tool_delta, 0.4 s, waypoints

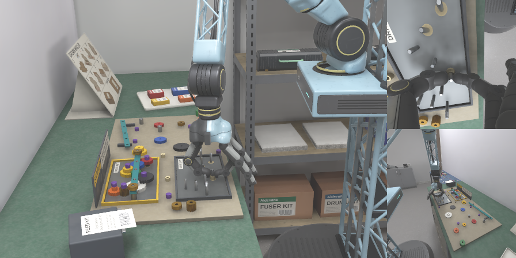R 34 611 1171, 3 100 -1, 99 -4 -16, 7, tips 0 -17 158, 30 109 168, 0 12 161, -30 109 168. Base. Camera 639, -1 37 93, 100 3 0

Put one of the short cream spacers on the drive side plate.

R500500500500500500497t500501500i500501500m500498499r500501500 B500500500
